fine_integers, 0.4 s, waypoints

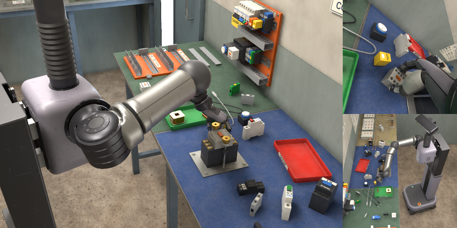R 557 18 26, 1 0 -100, 58 -81 0, 34, tips 13 16 105, 21 62 106, 6 63 105, -9 37 47. Base. Camera -148 -757 792, 46 70 -55, 83 -55 0
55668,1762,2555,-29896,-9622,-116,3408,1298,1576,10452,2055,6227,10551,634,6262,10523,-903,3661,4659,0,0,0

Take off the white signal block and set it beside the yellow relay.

55673,1811,2575,-29895,-9626,-112,3928,1310,1249,10464,2013,6526,10538,622,6544,10514,-902,3669,4662,-7,-3,-1
